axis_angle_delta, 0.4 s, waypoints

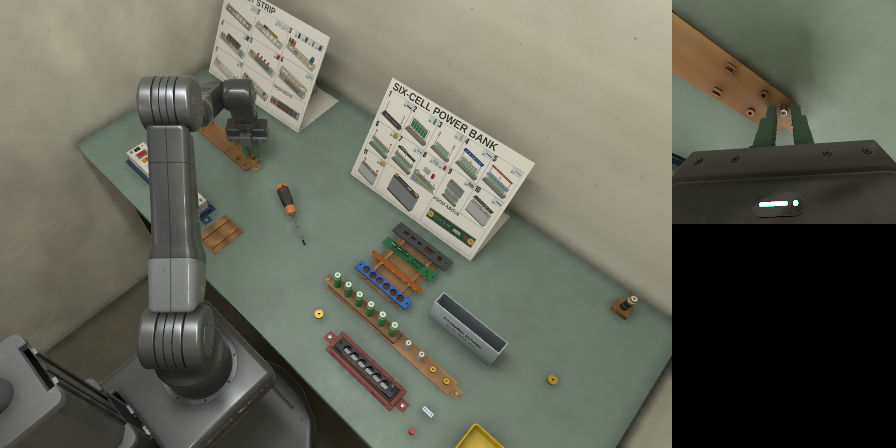R 551 402 850, 0 0 -100, 68 -73 0, 18. Base. Camera 31 -435 1944, 39 38 -84, 70 -72 1

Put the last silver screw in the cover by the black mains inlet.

position: 0.0 0.0 0.0; gripper: 0.0
base: 0.0 0.0 0.0
